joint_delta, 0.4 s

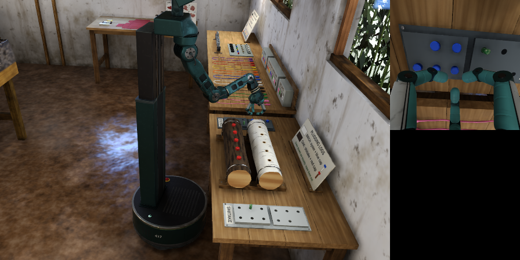R joints -40 27 83 -32 -86 -130, 487 270 68, -1 0 -100, -97 24 0, 30, tips 0 -24 136, 21 12 136, -20 11 136. Torso joints 692. Base. Camera 475 -1667 1063, -16 84 -51, 98 22 5

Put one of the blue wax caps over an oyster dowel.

R494493405484576577500t500500500i500500500m499500500 B500500500
